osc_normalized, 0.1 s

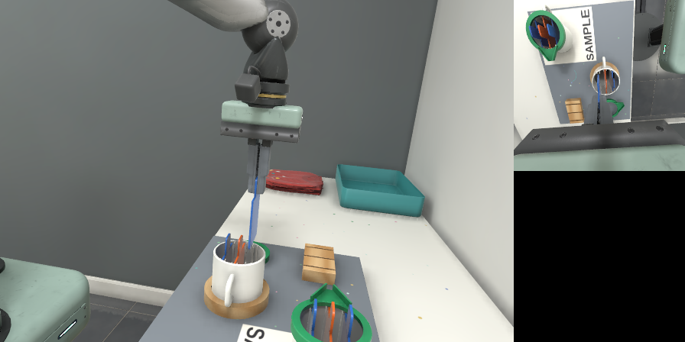R 420 192 1051, 0 0 -100, -100 0 0, 2. Camera 495 -297 1200, -15 96 -25, 98 17 8

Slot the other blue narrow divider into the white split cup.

[-0.001, -0.001, -0.019, 0.000, 0.000, 0.000, 1.00]
